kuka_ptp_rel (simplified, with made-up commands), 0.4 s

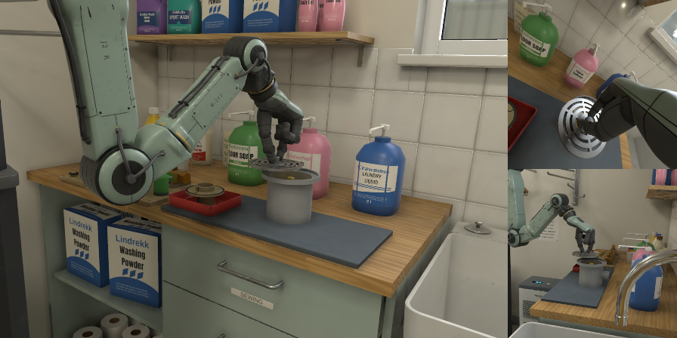R joints 1 -1 134 4 -94 -5, 520 23 1074, 6 0 -100, 99 8 6, 3, tips 19 41 149, 22 72 150, 8 55 76, -14 51 68. Torso joints 781. Camera -179 -670 1265, 65 72 -23, 75 -66 4

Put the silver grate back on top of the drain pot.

PTP_REL {A1 4.61, A2 5.14, A3 -7.71, A4 8.41, A5 0.93, A6 -9.98}
GRIP(0.0)
